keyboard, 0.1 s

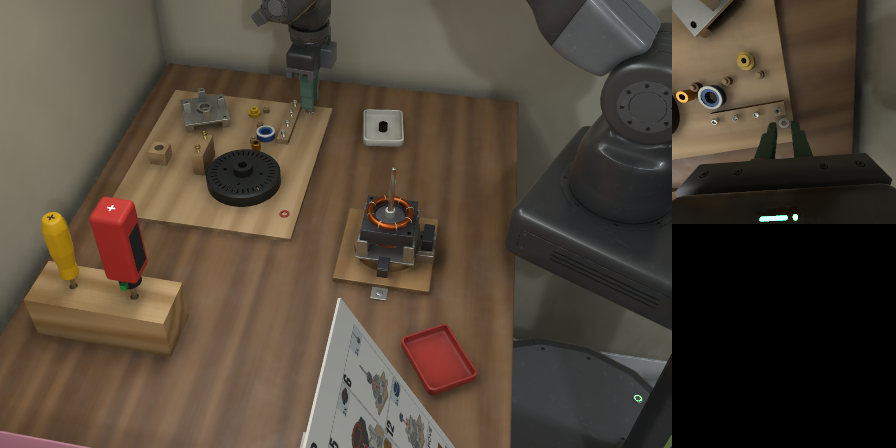R -40 795 1131, 0 100 0, 27 0 96, 20. Camera 1633, 1 70 71, 100 -1 0

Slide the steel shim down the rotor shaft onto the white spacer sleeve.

> f5
